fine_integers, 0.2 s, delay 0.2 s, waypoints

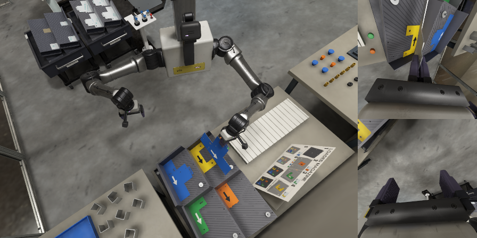R 419 -360 451, 0 0 -100, 0 -100 0, 94. L 617 94 307, 25 -42 -87, 27 -84 48, 1. Base. Camera 962 -119 1385, -45 0 -89, 15 98 -8
41945,-36039,45092,31412,-12,0,9400,61688,9389,30687,26181,4457,2554,137,0,0,0

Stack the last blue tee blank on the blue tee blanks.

42043,-36025,45119,31417,-11,5,9400,64101,-1108,29687,24267,3587,3390,0,37,-70,-5
